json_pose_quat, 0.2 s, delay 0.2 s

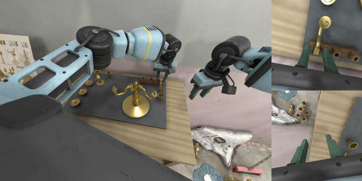R 542 -92 127, -1 0 -100, -63 78 0, 45. L 639 91 68, 2 1 -100, -27 96 0, 30. Base. Head 26 50. Camera 174 34 490, 58 28 -76, 43 -90 0
{"right": {"position": [0.542, -0.092, 0.127], "rotation": [0.005, 0.333, -0.943, -0.001], "gripper": 0.045}, "left": {"position": [0.639, 0.091, 0.068], "rotation": [0.012, -0.137, 0.990, 0.001], "gripper": 0.030}, "base": [0.000, 0.000, 0.000], "head": [0.449, 0.869]}

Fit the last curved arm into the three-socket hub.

{"left": {"position": [0.639, 0.091, 0.070], "gripper": 0.000}}
